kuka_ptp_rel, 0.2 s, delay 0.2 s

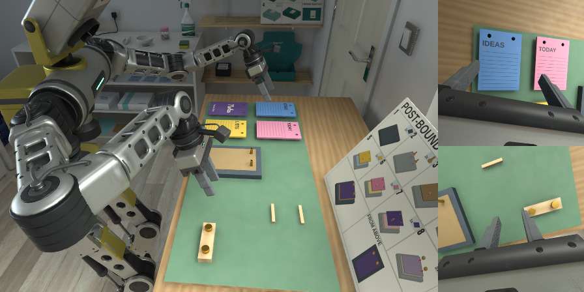R joints 103 66 -94 131 -100 88 76, 397 -251 122, 34 -7 -94, -21 -98 0, 40. L joints 62 33 -35 73 -124 87 5, 627 257 98, 44 -21 -87, -29 -95 9, 110. Torso joints 406. Base. Camera 394 -793 615, 3 81 -58, 100 -5 -2

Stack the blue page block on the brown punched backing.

R: PTP_REL {A1 -0.17, A2 2.51, A3 0.31, A4 0.18, A5 0.04, A6 -0.21, A7 -2.10}
L: PTP_REL {A1 0.62, A2 -1.50, A3 -1.03, A4 -3.80, A5 -1.27, A6 -1.25, A7 0.24}
